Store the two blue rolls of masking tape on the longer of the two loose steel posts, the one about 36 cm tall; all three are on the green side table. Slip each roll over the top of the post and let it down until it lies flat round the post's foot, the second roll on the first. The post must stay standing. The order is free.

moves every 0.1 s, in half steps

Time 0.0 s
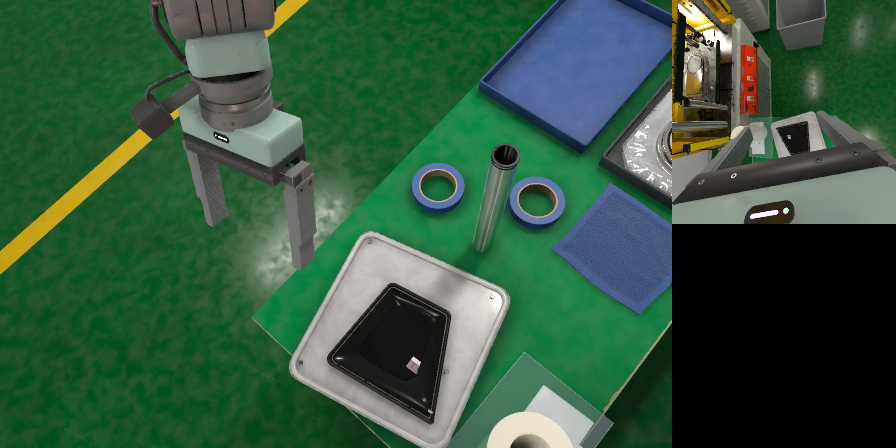C565 R467648314493591459416518552110e458608389

R500500500500500500460
R506512502499496502460
R515530507493492505460
R524540512489488506500e470560514
R529544515489486506460e456570502
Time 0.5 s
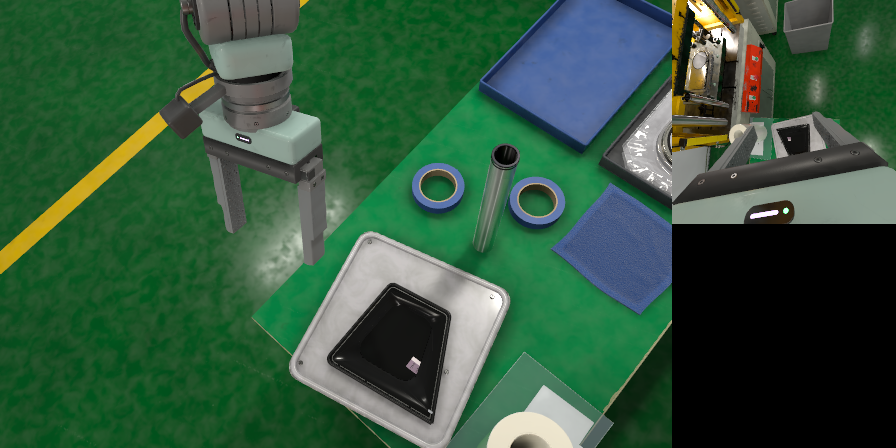C565 R470654316493588453413517545090e455615391

R532548515489484506460e456566502
R537552521489480506460e455562503
R542562528488474508465e452572501
R552572534486470507500e461582503
R559576542486468507500
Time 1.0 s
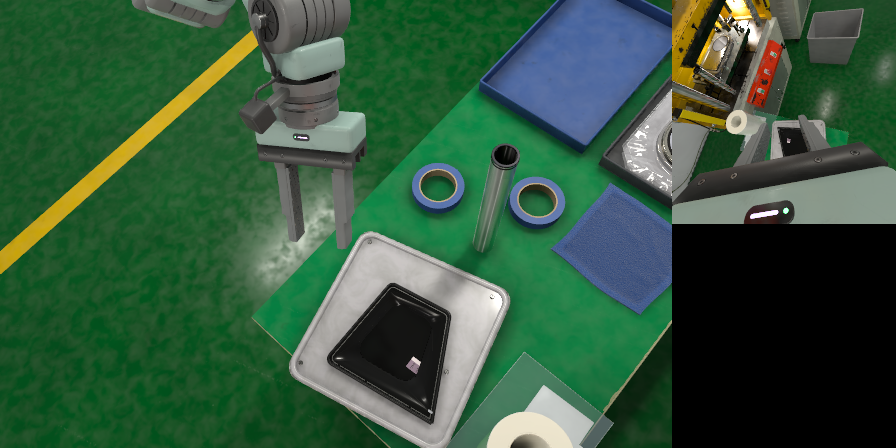C565 R480668322497582443405515526050e444634392

R559574548486466507500
R556572551489466506500
R555570553489466506500
R557566557490466505500
R553568561492466506500
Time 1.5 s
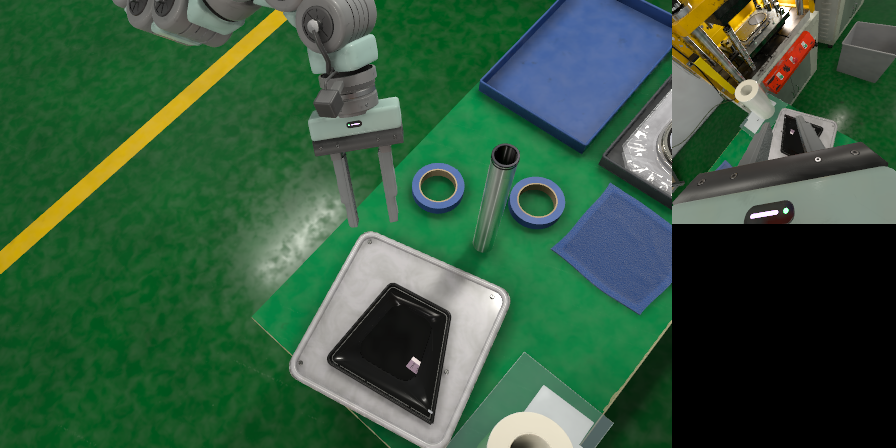C565 R497690338512575435401508491042e439652400

R550566561493466505500
R548566567493466505500e487566539
R547562572495466503500e486564541
R541562578496466505500
R536560578496468505500
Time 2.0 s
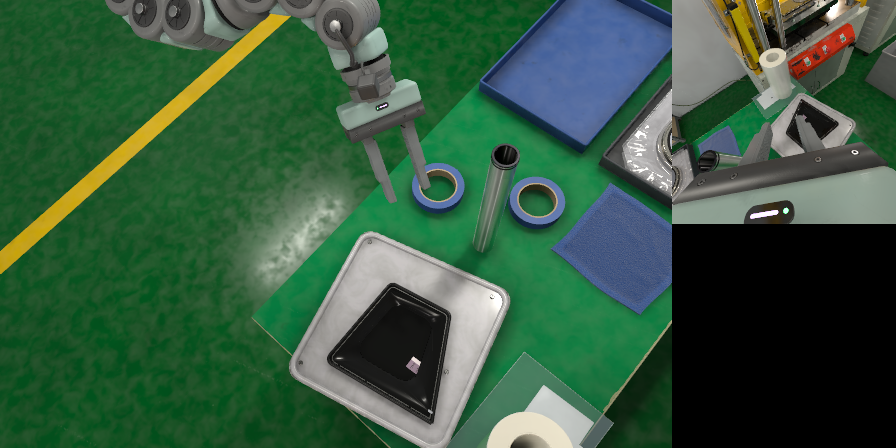C565 R508707357528573437408502461042e436666410

R536558584497468503500
R531556587500468503500
R528552590502468501500
R523550593502470501500
R517546594503472503500
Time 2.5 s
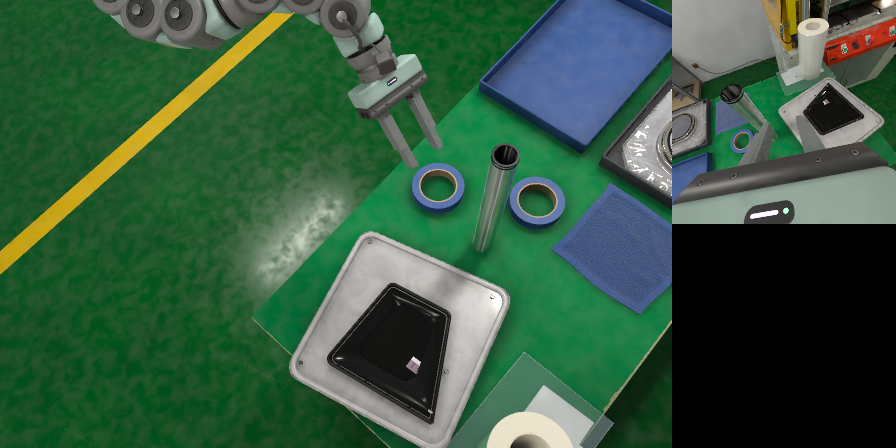C565 R516721382543573447423499437042e430674418

R513542595503472503500
R512534590504474501500
R507524572504480501500
R502516547504488501500
R502508523
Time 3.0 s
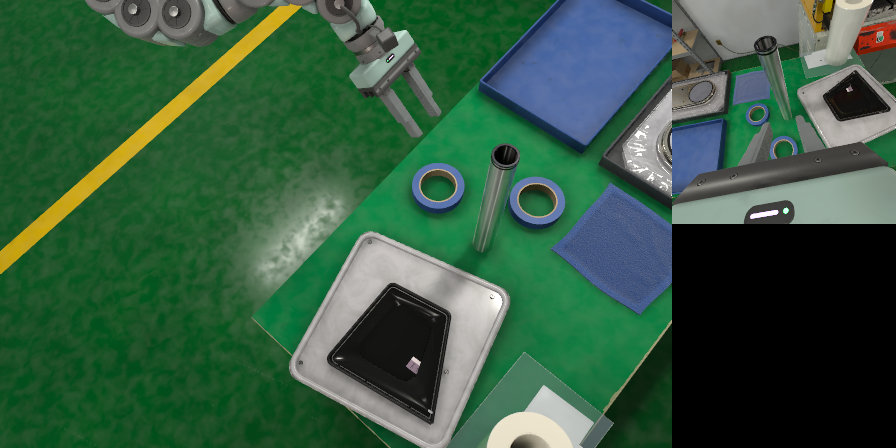C565 R517728401550575457435500424042e426678423

hold
hold
hold
R500500500e499506504
R500506500e499512504
R500516500e500518500
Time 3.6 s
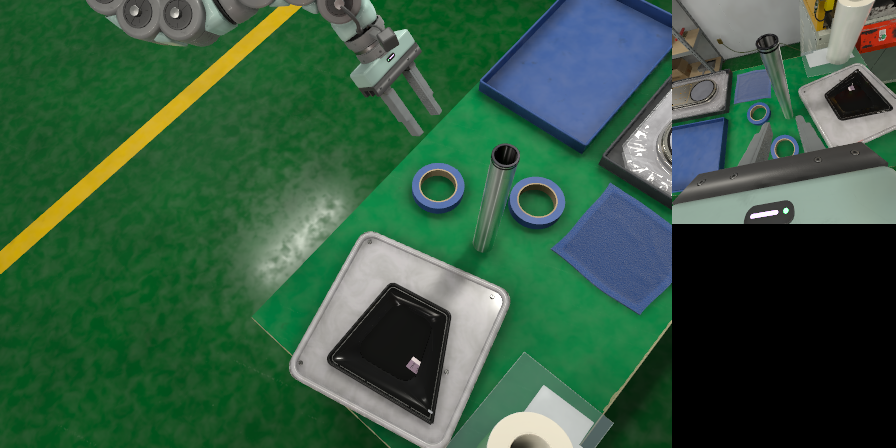C565 R518729401550575458435501424042e426680424

R498524499e500526500
R500532500e500534500
R500542500e500540500
R500550500e499544502
R500550500e499544502
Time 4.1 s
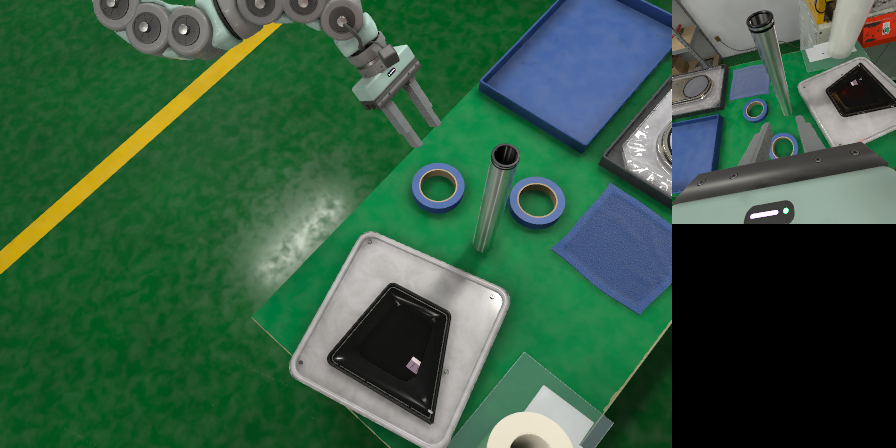C565 R517739401550575457435500424042e426689424

R500544500e500542500
R500538500e500540500
R500538500e500540500
R500542500e500542500
R500540500e500542500
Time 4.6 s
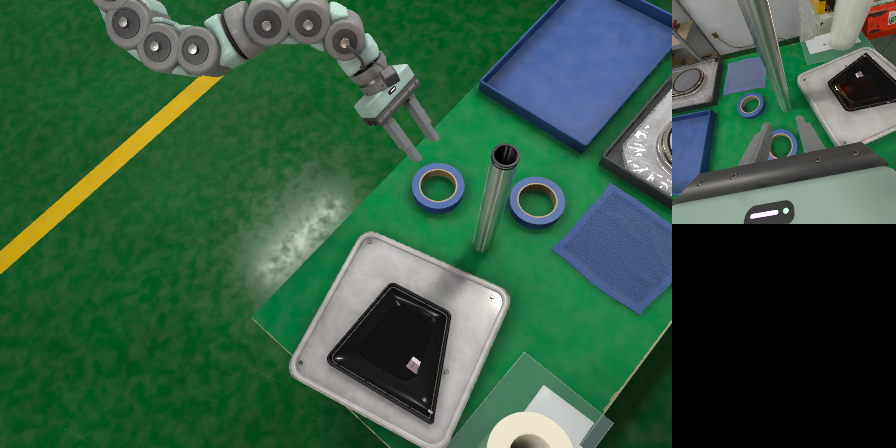C565 R517750401550575457435500424042e426700424

R502540501e500540500
R502538501e501540498
R500542500e500542500
R500540500e500542500
R500542500e500542500
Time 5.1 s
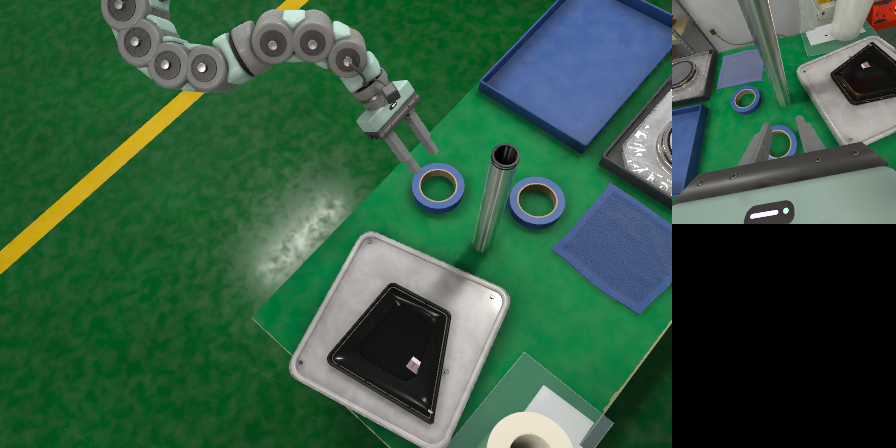C565 R517762401550575457435500424042e426712424

R500542500e500542500
R500540500e500540500
R500540500e500540500
R500540500e500540500
R500540500e500540500
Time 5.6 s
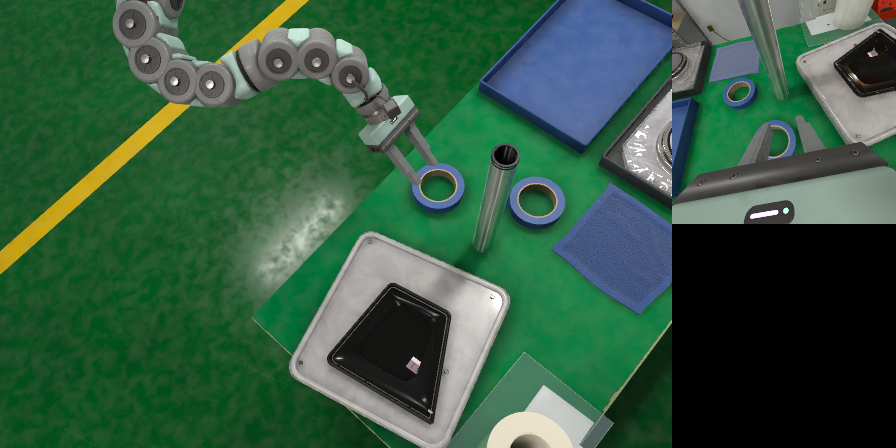C565 R517773401550575457435500424042e426723424

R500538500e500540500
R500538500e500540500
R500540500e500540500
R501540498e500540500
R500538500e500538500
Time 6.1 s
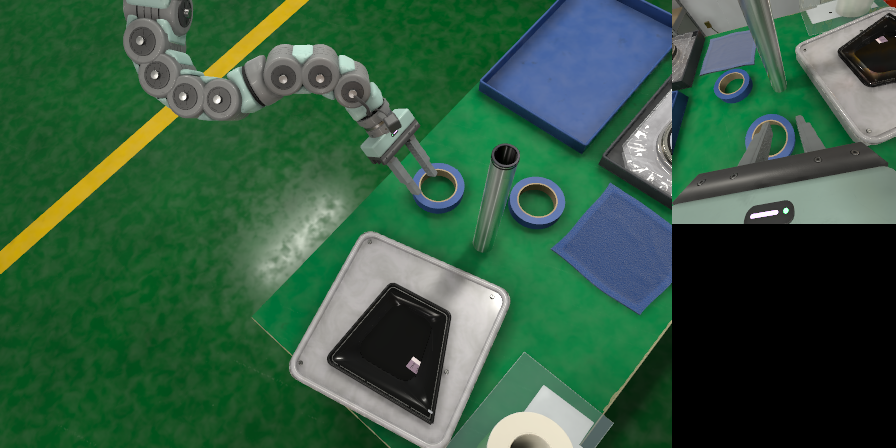C565 R517784401550575457435500424042e426734424

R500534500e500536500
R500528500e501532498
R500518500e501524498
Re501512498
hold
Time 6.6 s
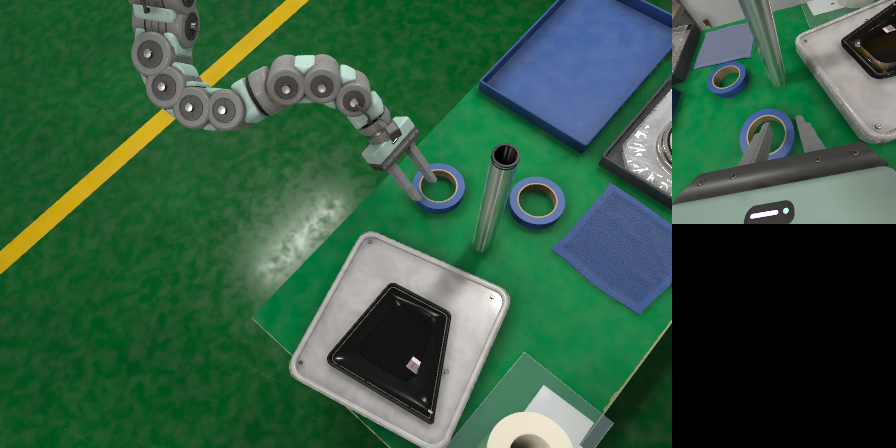C565 R518790401550575457435500424042e426741424

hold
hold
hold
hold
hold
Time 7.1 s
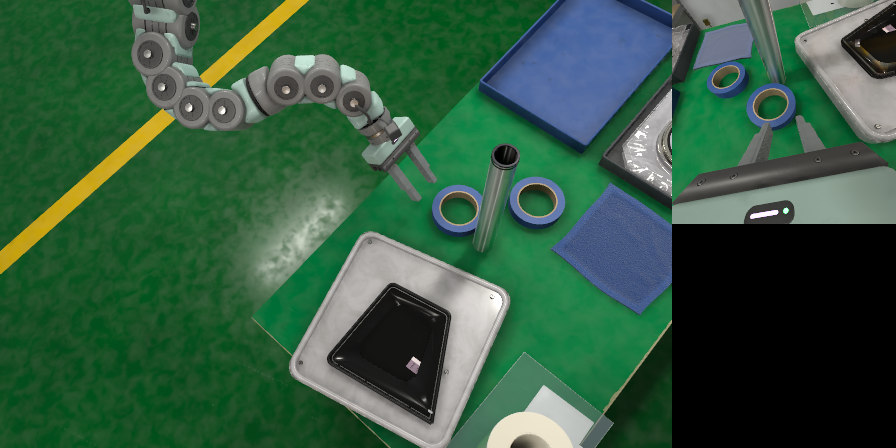C565 R517790401550575457435500424042e426741424

R510502485
R523502467
R537502448
R544508440
R538524443499498502500
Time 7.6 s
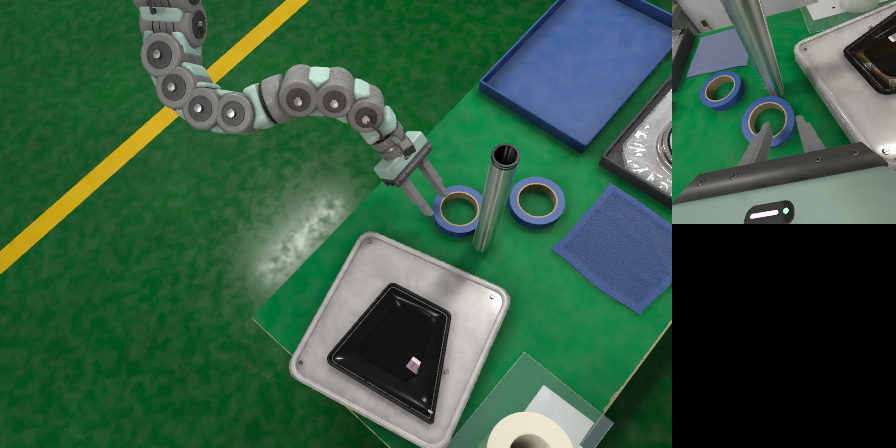C565 R524791391550576458435500424042e432740420

R529536457
R515542479
R504540495498500499460
R497536500498500499460
R497528500500500500460
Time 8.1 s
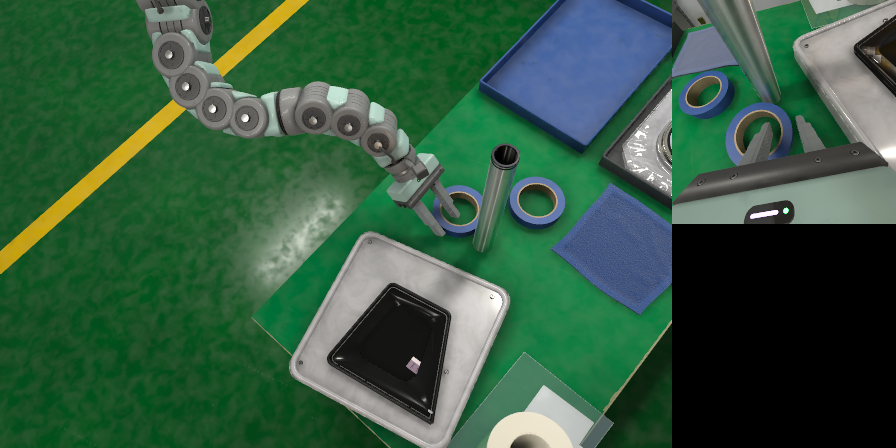C565 R529800385550575458436500424042e436743421

R500512500
R502502501500500500464
hold
hold
R500502500
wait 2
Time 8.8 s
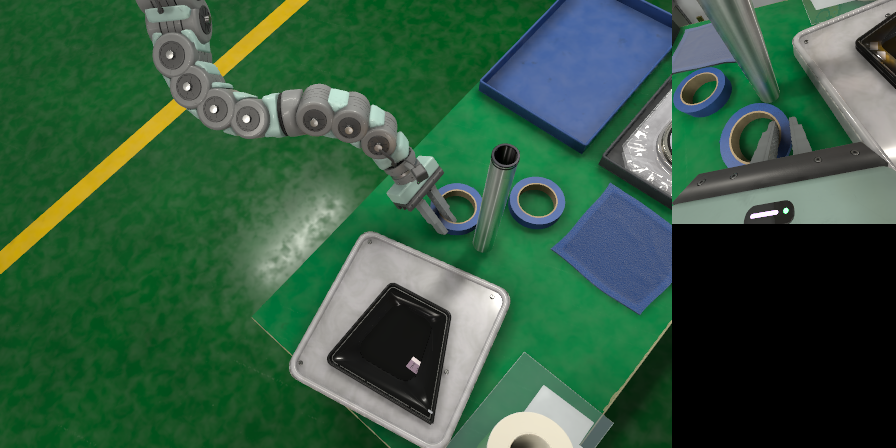C565 R529803385550575457436499424020e436744421

R500484500
R499462502
R498432506
R494414510
R493402515e498460487
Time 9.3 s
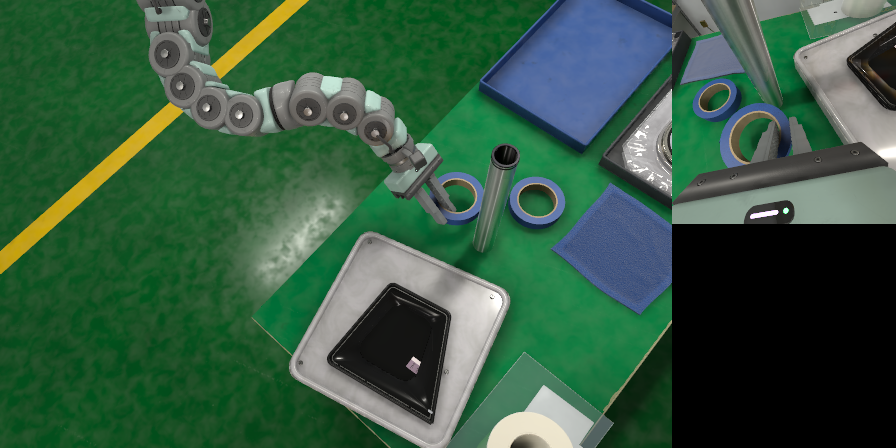C565 R528789387550575457436500423020e435738418

R491398513500502500500e503458487
R491396513
R492396512500502500500
R492396512
R495394512e519432474
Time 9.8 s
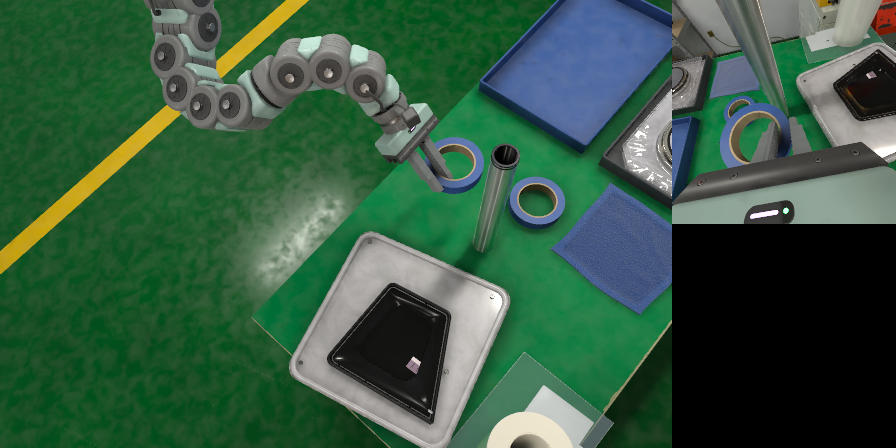C565 R525762391550575457435500424020e437725414

R497392510e519418469
R493394508502502501500e520410467
R496394507e520406467
R497394503500502500500e519402469
R498396499500504500500e522404474
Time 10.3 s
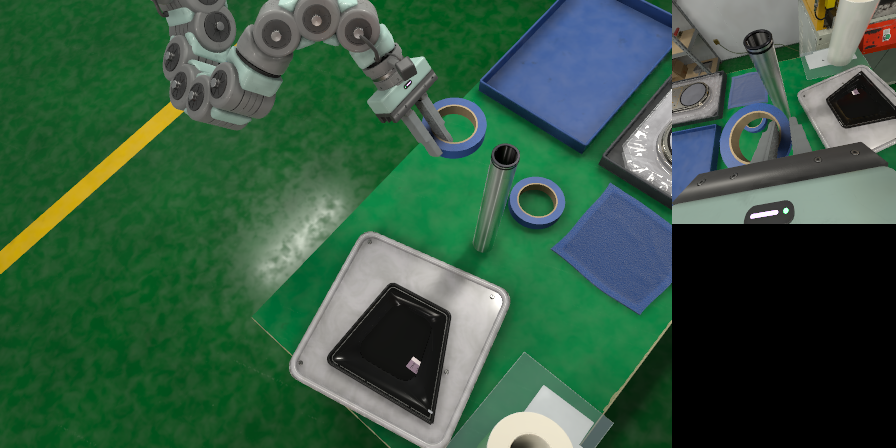C565 R524733393550575456434500424020e442702406

R502396494
R507396482
R513400469
R524416447501502498500
R533440431
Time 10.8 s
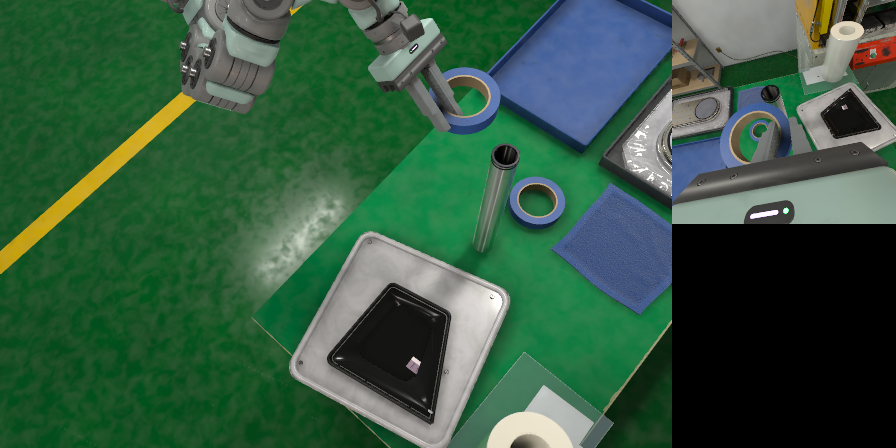C565 R526708386549576457433500426020e447680402

R538468416e541508498
R537494414e548532496
R530510428e542536497
R520514452
R511510475
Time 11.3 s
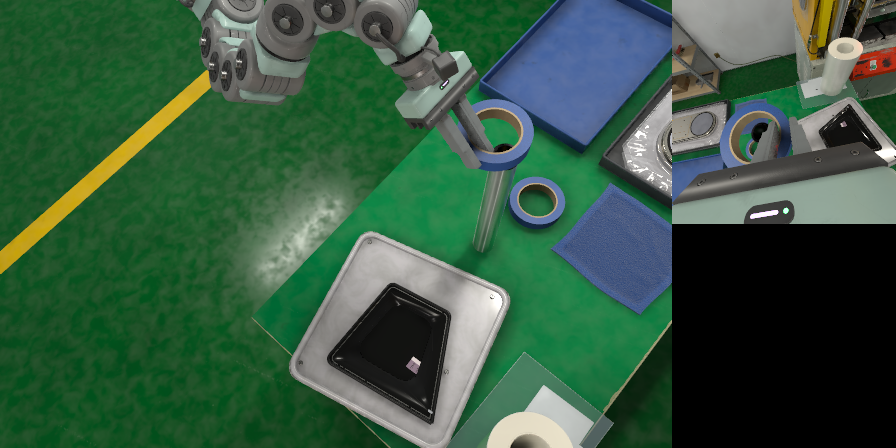C565 R535705367549576457433501426020e458685401

R502504491
hold
hold
R511514496
R521528491
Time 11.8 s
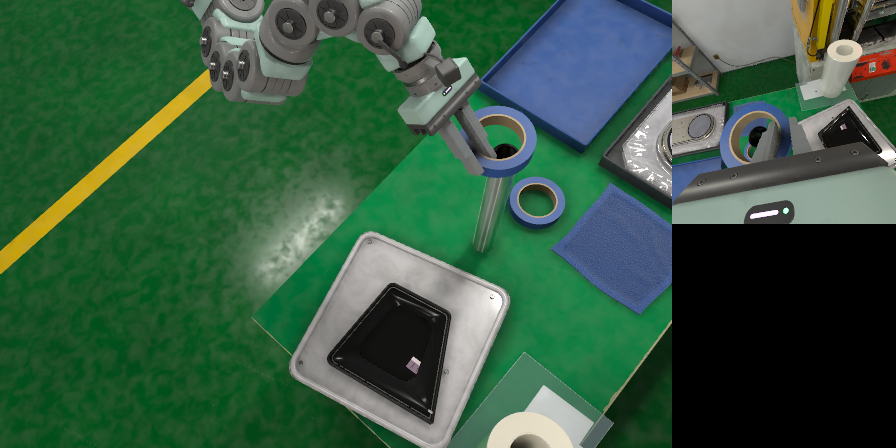C565 R536707366549575456433500426020e459686402

R518540494
R508546497
R501552498
R500558500
R500576500
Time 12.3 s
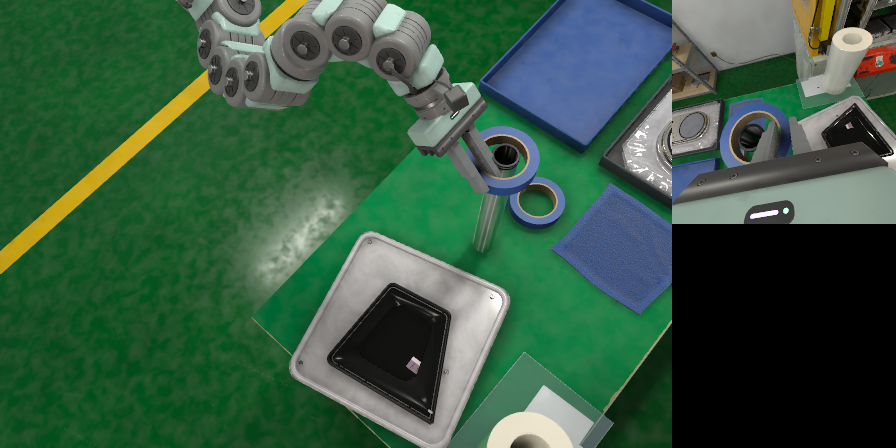C565 R539720365549575456433500426020e458695403

R499594502
R499602502
R499604502
R500604500
R502604501
